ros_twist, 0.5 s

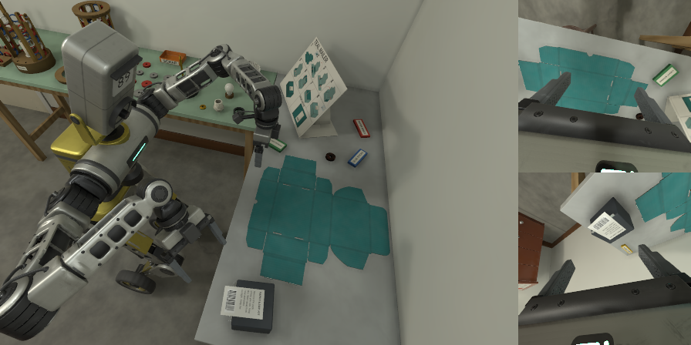R 426 -260 236, 56 -25 -79, 41 91 0, 110. L 478 131 232, 0 0 -100, 0 100 0, 110. Base. Camera 571 -483 907, -10 61 -79, 97 24 7

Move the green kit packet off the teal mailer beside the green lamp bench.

right_twist: {linear: {x: 0.069, y: 0.097, z: -0.015}, angular: {x: 0.56, y: -0.17, z: -0.45}}
right_gripper: {position: 0.070}
left_twist: {linear: {x: 0.003, y: 0.058, z: -0.032}, angular: {x: 0.00, y: 0.00, z: 0.61}}
left_gripper: {position: 0.076}
cmd_vel: {linear: {x: 0.000, y: 0.000}, angular: {z: -0.002}}
